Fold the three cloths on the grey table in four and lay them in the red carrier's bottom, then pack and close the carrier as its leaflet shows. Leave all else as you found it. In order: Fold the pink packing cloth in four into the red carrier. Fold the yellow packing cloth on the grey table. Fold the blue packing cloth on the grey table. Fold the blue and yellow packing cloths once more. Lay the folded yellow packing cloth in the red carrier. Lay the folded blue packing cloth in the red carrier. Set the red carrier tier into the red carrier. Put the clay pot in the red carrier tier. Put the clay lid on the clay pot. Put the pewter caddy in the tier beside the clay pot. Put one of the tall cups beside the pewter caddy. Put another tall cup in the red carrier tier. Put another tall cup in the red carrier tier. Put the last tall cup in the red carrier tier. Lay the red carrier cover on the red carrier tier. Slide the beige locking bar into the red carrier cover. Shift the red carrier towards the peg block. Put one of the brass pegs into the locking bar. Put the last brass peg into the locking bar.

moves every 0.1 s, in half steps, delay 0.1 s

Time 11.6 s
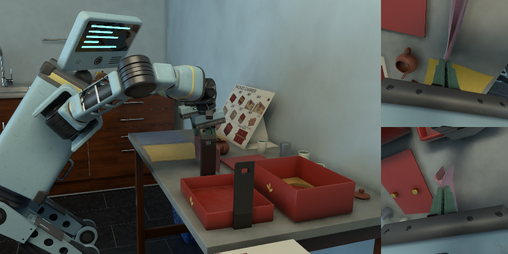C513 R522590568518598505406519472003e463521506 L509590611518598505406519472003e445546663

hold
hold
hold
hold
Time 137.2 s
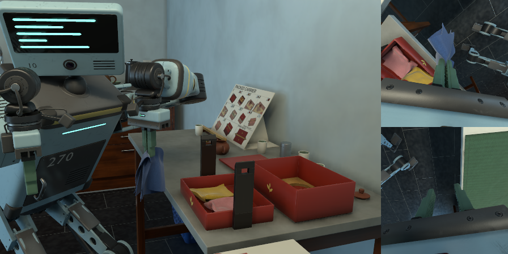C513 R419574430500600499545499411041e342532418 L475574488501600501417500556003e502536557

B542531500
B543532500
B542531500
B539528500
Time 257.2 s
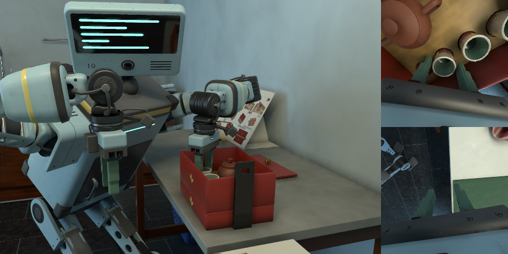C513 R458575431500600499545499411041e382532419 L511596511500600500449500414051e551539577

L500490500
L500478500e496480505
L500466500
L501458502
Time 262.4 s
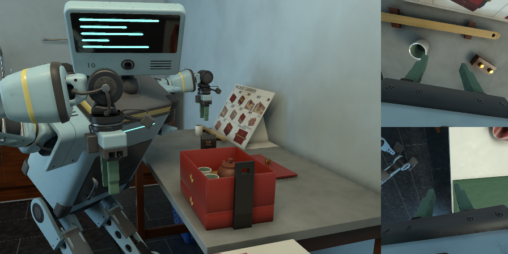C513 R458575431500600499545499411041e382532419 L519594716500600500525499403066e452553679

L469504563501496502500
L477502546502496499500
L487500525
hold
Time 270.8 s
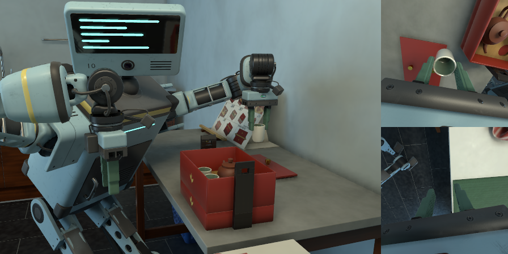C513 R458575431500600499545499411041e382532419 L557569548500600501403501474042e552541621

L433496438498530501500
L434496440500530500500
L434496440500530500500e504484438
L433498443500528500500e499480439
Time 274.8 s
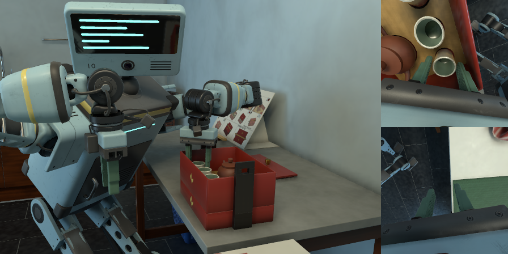C513 R458575431500600499545499411041e382532419 L507596526500600500405500532050e555545587

hold
hold
hold
hold
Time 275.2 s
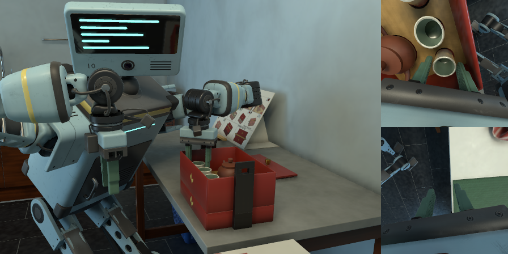C513 R458575431500600499545499411041e382532419 L507596526500600500405500531050e555545587

L500490500
L500478500
L500466500
L500458500
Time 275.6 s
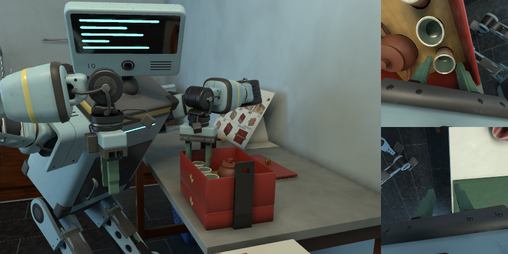C513 R458575431500600499545499411041e382532419 L507592526500600500405500531050e554543587

L500452500
L501448497
L505442497
L513440499500498500500e492468510
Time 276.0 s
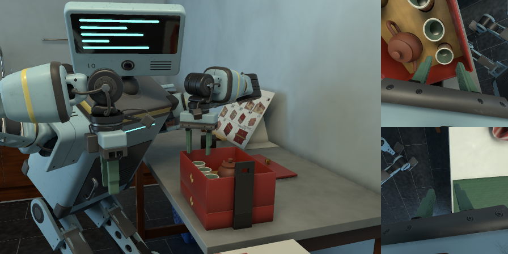C513 R458575431500600499545499411041e382532419 L507582526500600500405500531050e553539587

L532446499500492500500e492470517
L549454500500488500500
L562468513500486500500
L571480526500484500500
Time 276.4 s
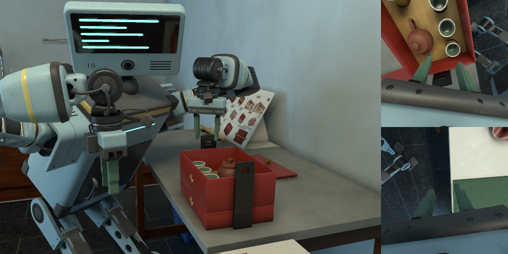C513 R458575431500600499545499411041e382532419 L515571526500600500403500525050e552533591

L578494541500482500500
L581504553500480500500
L580508558500480500500
L580508558502480499500e495516574
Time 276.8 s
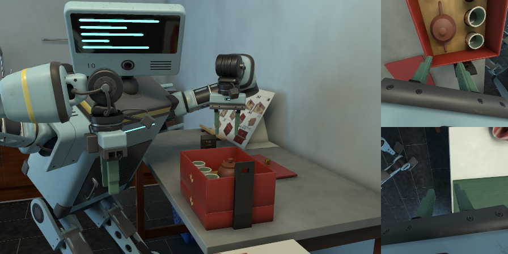C513 R458575431500600499545499411041e382532419 L532570535499600500401499512050e554537604

L580508558502480499500
L580508558499482498500
L576514561499482498500
L568520563502482499500
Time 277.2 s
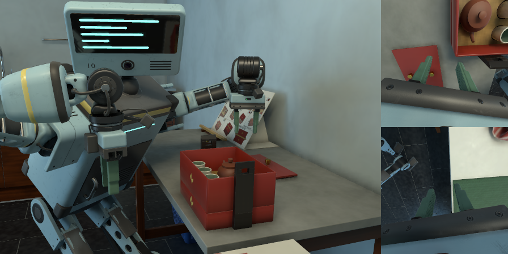C513 R458575431500600499545499411041e382532419 L550572548500600499400500498050e552542620

L555528565502484499500
L544536567500486500500
L538540568500488500500
L537540569500488500500e473520558
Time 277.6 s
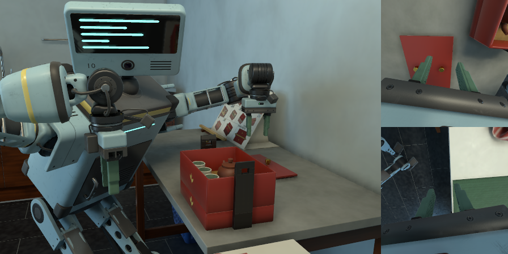C513 R458575431500600499545499411041e382532419 L561579562500600500401500486050e549548633

L536540567500488500500e470518557
L537542569500488500500e467520556
L537542569502488499500
L537542569502488499500
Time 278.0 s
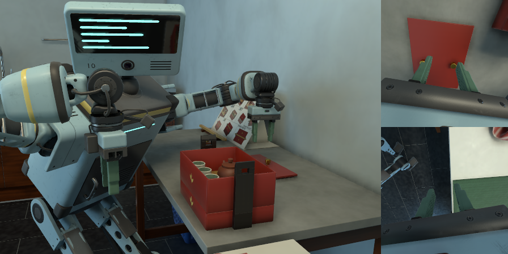C513 R458575431500600499545499411041e382532419 L569588577499600500403499477050e542553645

L537542569500488500500
L536540567500488500500
L528532556499490498500
L520524539
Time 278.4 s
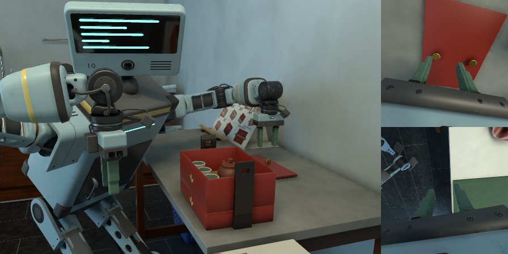C513 R458574431500600499545499411041e382532419 L577596592500600500405499468050e536557654

L510512520502498499500
hold
hold
hold
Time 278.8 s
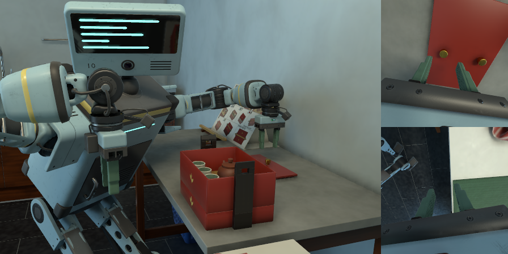C513 R458575431500600499545499411041e382532419 L579599596500600500406500467050e534558657

L500510500
L501522502500500500497
L501536502
L501546502498500501496
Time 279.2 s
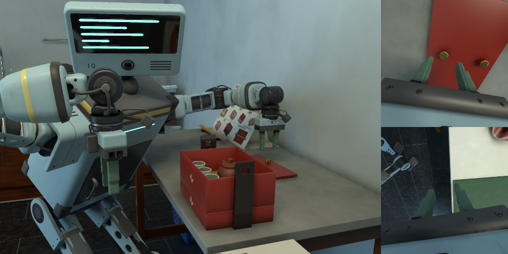C513 R458575431500600499545499411041e382532419 L579602596500600500406500467047e533558657

L501552502
L501550502
L500540500
L500528500
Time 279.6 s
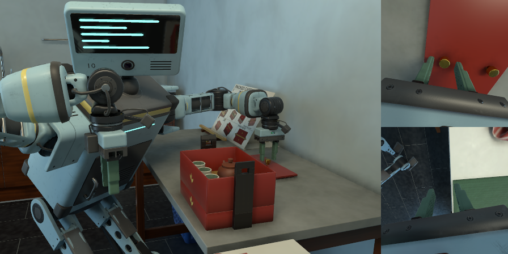C513 R458575431500600499545499411041e382532419 L579613596499600500406499467043e533560658

L500514500
hold
hold
L500500500500500500460
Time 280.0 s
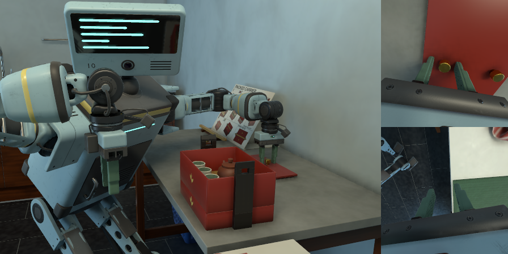C513 R458575431500600499545499411041e382532419 L579615596500600500406500467043e532561658

L500500500500500500460
L500500500500500500460
hold
hold
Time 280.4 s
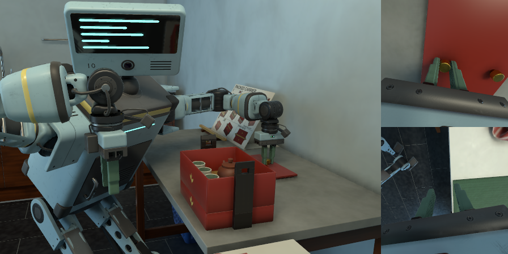C513 R458575431500600499545499411041e382532419 L579615596500600500406500467021e532561658

hold
hold
hold
hold
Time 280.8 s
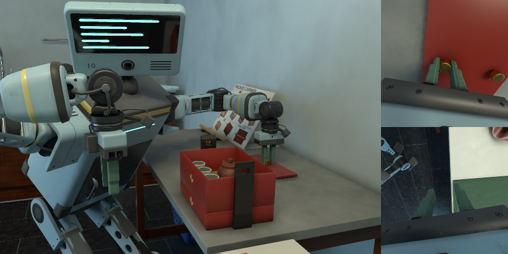C513 R458575431500600499545499411041e382532419 L579615596500600500406500467021e532561658

hold
hold
hold
L501494497
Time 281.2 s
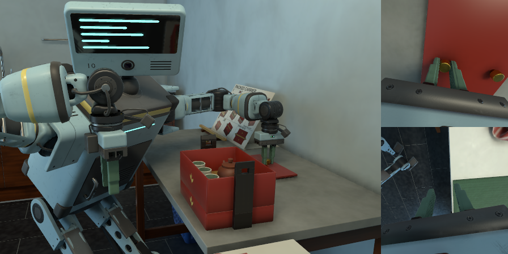C513 R458575431500600499545499411041e382532419 L579615596500600500406500467021e532561658

L501488497
L501480497
L499474498
L500466496
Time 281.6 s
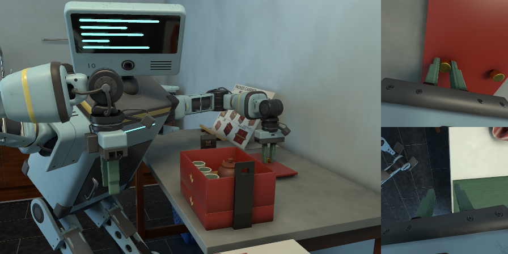C513 R458575431500600499545499411041e382532419 L580613596500600500406500467021e533560658

L501464490
L503460482
L503456472
L505452464498502501500e525484472
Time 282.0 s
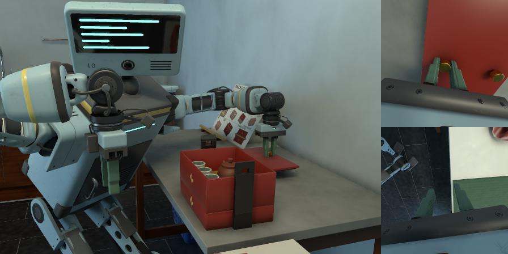C513 R458574431500600499545499411041e382532419 L580604592500600500406500467021e535559655

L506450461500504500500e527482468
Re501498502 L506448461e526482467
L504452462499502503500e524484466
L504458469
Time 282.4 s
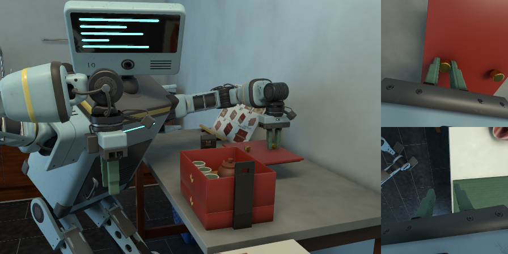C513 R458575431500600499545499411041e382531419 L581595585500600500405500469021e540556650

L503470479498502501500
L501484490
hold
hold
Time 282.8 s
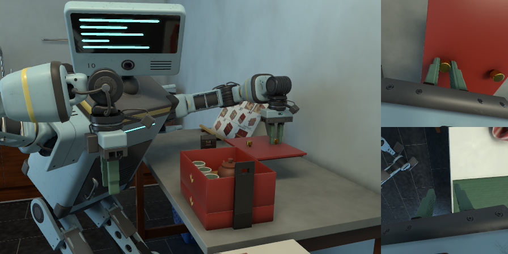C513 R458574431500600499545499411041e382531419 L582590581500600500405500470021e543554645

L500496500
L499496498
L499488487
L498480475
L500468460
L500460448501502502500
